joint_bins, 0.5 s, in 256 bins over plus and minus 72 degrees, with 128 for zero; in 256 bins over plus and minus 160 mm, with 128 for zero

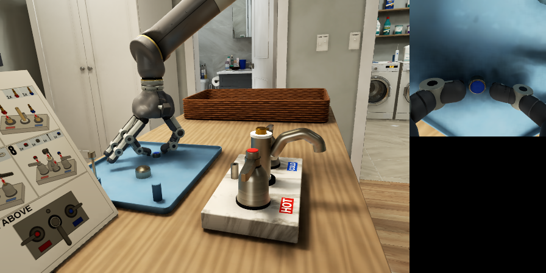R joints 18 63 21 61 -38 67 -68, 790 -85 856, 3 4 -100, 62 79 5, 27, tips 0 -26 158, 30 125 157, 0 24 160, -30 125 157. Torso joints 778. Base. Camera 327 537 1117, 43 -86 -28, -90 -43 -5

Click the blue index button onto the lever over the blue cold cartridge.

128 129 128 127 128 127 128 33 128 131 129 128 128 128 128 124 128 128 128 128 128 128 128 128
